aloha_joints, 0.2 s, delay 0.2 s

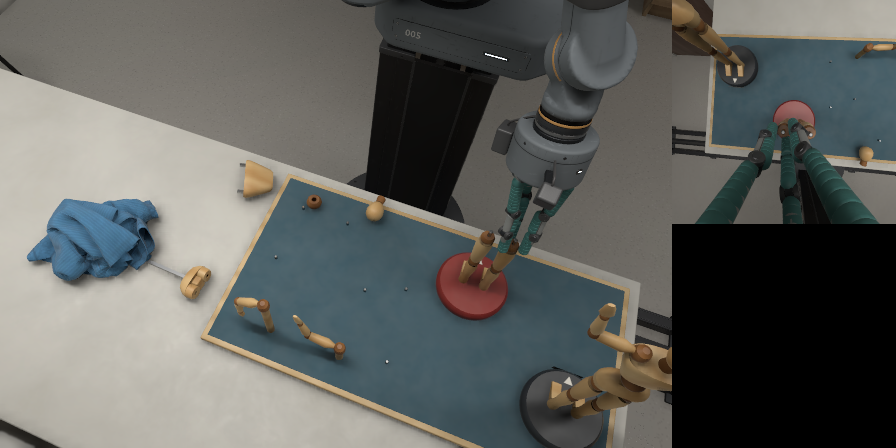R joints 43 -113 39 120 -60 20 -108, 368 222 212, 29 8 -95, 70 -70 15, 20. Torso joints 862. Base. Camera 798 92 891, -46 -17 -87, -37 93 1
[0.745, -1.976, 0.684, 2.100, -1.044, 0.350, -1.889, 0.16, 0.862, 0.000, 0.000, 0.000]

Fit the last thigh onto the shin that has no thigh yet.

[0.755, -1.985, 0.691, 2.096, -1.052, 0.348, -1.880, 0.28, 0.862, 0.000, 0.000, 0.000]
